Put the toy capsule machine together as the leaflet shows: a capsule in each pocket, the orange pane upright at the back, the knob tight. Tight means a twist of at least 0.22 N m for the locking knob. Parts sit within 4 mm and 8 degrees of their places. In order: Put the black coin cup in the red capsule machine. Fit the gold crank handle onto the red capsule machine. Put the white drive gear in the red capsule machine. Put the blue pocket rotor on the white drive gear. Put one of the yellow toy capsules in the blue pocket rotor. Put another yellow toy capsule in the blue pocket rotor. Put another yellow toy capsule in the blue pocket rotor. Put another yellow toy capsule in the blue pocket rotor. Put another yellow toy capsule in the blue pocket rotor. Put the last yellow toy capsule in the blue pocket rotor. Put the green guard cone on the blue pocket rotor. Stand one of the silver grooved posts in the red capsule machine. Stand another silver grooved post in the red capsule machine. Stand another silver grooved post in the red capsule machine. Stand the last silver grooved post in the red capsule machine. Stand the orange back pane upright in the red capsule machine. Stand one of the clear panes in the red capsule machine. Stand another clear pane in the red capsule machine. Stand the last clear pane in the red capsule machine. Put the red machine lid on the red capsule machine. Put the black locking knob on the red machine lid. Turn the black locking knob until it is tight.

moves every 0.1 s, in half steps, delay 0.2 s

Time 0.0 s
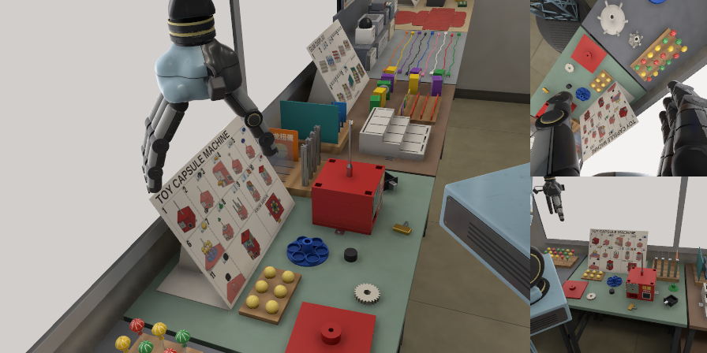C531 R475588408501600500405501468152t500408676i530590678m500590678r470590678e576467425

hold
R500494500
R500480500e500482500
R502462501e500464500
R502450501e503452499
R502448501e504454497
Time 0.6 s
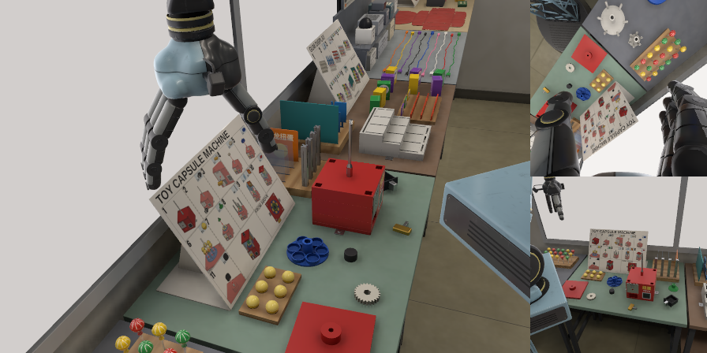C531 R475585408501600500405501468152t500408676i530590678m500590678r470590678e576466425

R500452500e501456498
R500460500e497458501
R500476500e494464503
R500490500
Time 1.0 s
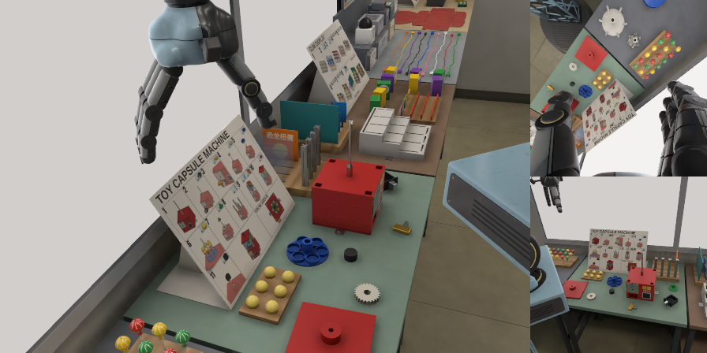C531 R475575408501600500405501468152t500408676i530590678m500590678r470590678e577457425

hold
hold
hold
hold
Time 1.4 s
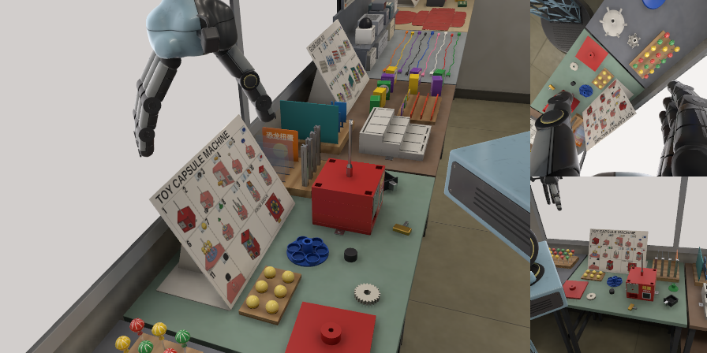C531 R475573408501600500405501468152t500408676i530590678m500590678r470590678e576452425

R528508520500492500500
R555518540500486500500
R579524556500480500500
R586524560500478500500
